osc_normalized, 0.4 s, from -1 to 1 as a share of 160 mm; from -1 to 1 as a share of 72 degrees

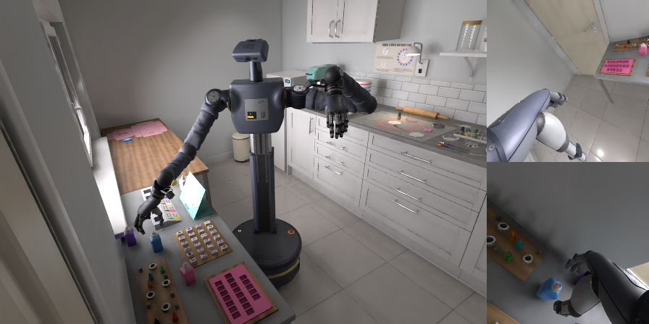R 662 -432 127, 0 0 -100, 64 -77 0, 66, tips 15 6 124, 24 87 126, 6 87 125, -10 40 66, -21 39 60. L 466 324 474, 0 0 -100, -100 0 0, 96, tips 15 12 123, 21 -106 124, 4 -106 125, -13 -107 122, -28 -104 102. Base. Camera 1537 117 860, -89 -13 -44, -11 99 -7

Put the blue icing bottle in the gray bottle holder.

[0.004, -0.008, -0.176, 0.000, 0.000, -0.016, -0.17, -0.001, 0.033, 0.000, 0.001, -0.021, 0.000, 0.006, -0.031, 0.000, 0.000, 0.000, 0.000, 0.000, 0.000, 0.000, 0.000, 0.000, 0.000, 0.000, 0.000, 0.000, -1.00, 0.000, 0.000, 0.000, 0.000, 0.000, 0.000, 0.000, 0.000, 0.000, 0.000, 0.000, 0.000, 0.000, 0.000, 0.000, 0.000, 0.000, 0.000]
